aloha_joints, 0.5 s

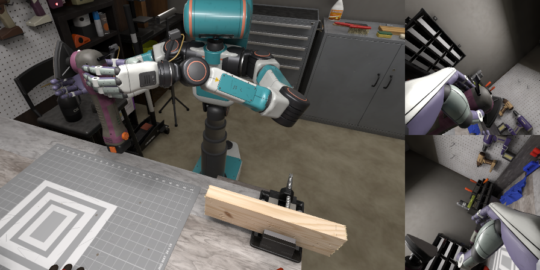R joints 62 61 -41 133 -4 -76 170, 586 -267 311, 89 38 25, 41 -91 -8, 81, tips 15 0 122, 21 95 122, 4 95 123, -13 96 120, -28 95 102. L joints 99 28 -66 92 60 -24 116, 629 -108 402, 1 -100 2, -100 -1 -9, 51, tips 14 -15 122, 20 -81 123, 3 -82 123, -13 -83 119, -29 -78 107. Torso joints 302. Camera 1033 293 634, -72 -26 -64, -35 94 1
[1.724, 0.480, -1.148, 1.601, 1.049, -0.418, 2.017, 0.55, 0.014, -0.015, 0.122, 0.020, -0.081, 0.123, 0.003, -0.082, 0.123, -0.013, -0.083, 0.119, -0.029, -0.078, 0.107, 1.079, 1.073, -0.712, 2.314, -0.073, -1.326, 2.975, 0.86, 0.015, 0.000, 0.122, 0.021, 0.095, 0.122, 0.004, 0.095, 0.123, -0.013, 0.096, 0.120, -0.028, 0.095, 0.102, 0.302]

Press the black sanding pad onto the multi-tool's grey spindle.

[1.418, 0.242, -0.919, 1.805, 0.318, -0.811, 2.476, 0.39, 0.019, -0.051, 0.109, 0.020, -0.059, 0.121, 0.004, -0.068, 0.121, -0.012, -0.077, 0.119, -0.028, -0.077, 0.107, 0.906, 0.628, -0.774, 2.382, -0.737, -1.706, 2.673, 0.86, 0.015, 0.000, 0.122, 0.021, 0.095, 0.122, 0.004, 0.095, 0.123, -0.012, 0.096, 0.120, -0.028, 0.095, 0.102, 0.303]
